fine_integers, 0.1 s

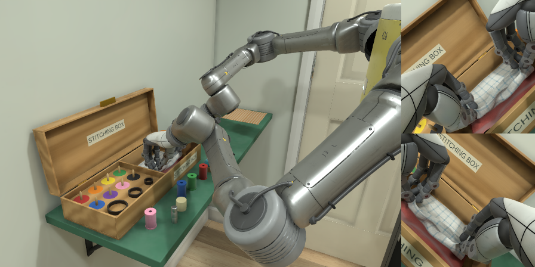R 653 -37 54, 21 2 -98, 97 10 21, 0, tips 18 47 133, 25 63 136, 7 61 135, -11 55 131. L 666 96 54, 20 -7 -98, -93 30 -21, 0, tips 18 -45 133, 25 -58 136, 7 -58 134, -11 -53 132. Base. Camera 296 808 498, 29 -87 -39, -95 -32 3
65268,-3718,5434,20082,22175,2308,0,1812,4732,13289,2468,6272,13590,667,6086,13510,-1098,5515,13139,66602,9585,5439,-17657,24357,-2638,0,1767,-4476,13319,2475,-5817,13567,651,-5774,13446,-1119,-5250,13154,0,0,0

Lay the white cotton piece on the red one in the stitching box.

64530,-3619,4924,20221,22328,2068,0,1912,6232,12589,2294,5002,13119,606,5558,13294,-1099,5510,13140,65881,9719,4989,-17755,24518,-2233,0,1871,-6040,12699,2250,-4674,13130,629,-5333,13237,-1120,-5246,13155,-1,5,3
